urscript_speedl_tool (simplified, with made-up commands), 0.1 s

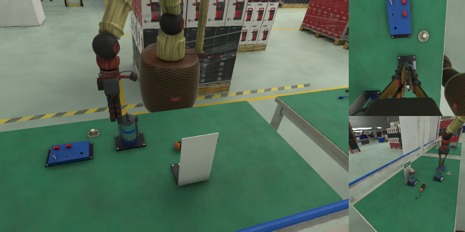R -207 528 691, 0 100 0, -25 0 97, 7. Base. Camera 677, 3 60 80, 100 -4 0

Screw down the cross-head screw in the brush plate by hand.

speedl(in_tool([0.007, 0.013, 0.000, -0.01, -0.03, 2.21]), a=5)
rq_move(255)
set_base([0.000, 0.000, 0.00])
